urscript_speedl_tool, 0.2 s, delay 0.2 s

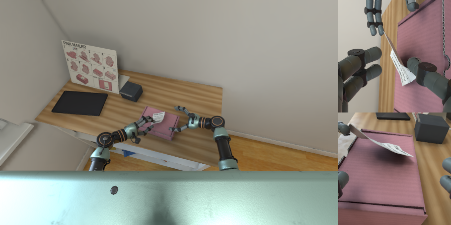R 31 653 341, -90 31 32, 28 -16 95, 110, tips 0 -64 145, 12 63 146, -12 63 147. L -96 627 294, 78 34 53, -13 91 -39, 29, tips 0 24 146, 12 -23 147, -12 -23 147. Base. Head 0 60. Camera 770, 0 86 50, 100 0 0

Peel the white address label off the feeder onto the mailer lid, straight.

speedl(in_tool([0.000, 0.000, 0.000, 0.00, 0.00, 0.00]), a=5) # right
rq_move(33) # right
set_thumb([0.000, 0.000, 0.000]) # right
set_index([0.000, 0.000, 0.000]) # right
set_middle([0.000, 0.000, 0.000]) # right
speedl(in_tool([0.015, -0.007, 0.003, -0.05, -0.01, 0.35]), a=5) # left
rq_move(194) # left
set_thumb([0.000, 0.000, 0.000]) # left
set_index([0.000, 0.000, 0.000]) # left
set_middle([0.000, 0.000, 0.000]) # left
set_base([0.000, 0.000, 0.00])
set_head([0.00, 0.00])
